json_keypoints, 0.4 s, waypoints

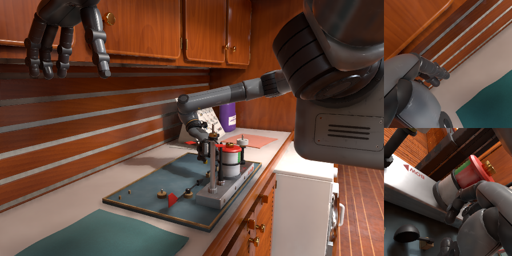R 486 -240 66, -13 24 -96, -90 36 22, 9, tips 17 29 108, 26 65 109, 6 44 75, -13 40 66. L 429 335 397, 0 0 -100, -100 0 0, 96, tips 17 13 122, 29 -106 123, 6 -107 125, -18 -107 121. Base. Camera 48 630 390, 49 -85 -20, -87 -50 -1
{"right": {"points": [501.8, -269.1, 181.4, 498.8, -245.0, 62.9, 472.7, -234.4, 69.3], "thumb": [17.2, 28.8, 108.2], "index": [25.6, 64.8, 109.0], "middle": [5.6, 43.6, 75.1], "ring": [-13.1, 40.3, 66.5]}, "left": {"points": [428.5, 335.7, 517.0, 371.0, 335.5, 396.7, 487.0, 335.4, 397.3], "thumb": [16.9, 12.6, 122.0], "index": [29.1, -106.0, 123.5], "middle": [5.6, -106.9, 124.6], "ring": [-18.0, -107.0, 121.0]}, "base": [0.0, 0.0, 0.000]}

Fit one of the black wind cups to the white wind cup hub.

{"right": {"points": [503.4, -266.6, 178.3, 501.9, -243.5, 59.6, 475.0, -232.5, 65.8], "thumb": [17.2, 28.7, 107.5], "index": [25.3, 63.9, 108.4], "middle": [5.6, 43.6, 75.3], "ring": [-13.1, 40.3, 67.3]}, "left": {"points": [427.9, 334.2, 516.6, 369.9, 334.2, 396.6, 485.9, 334.3, 396.6]}, "base": [-0.1, 0.0, 0.000]}
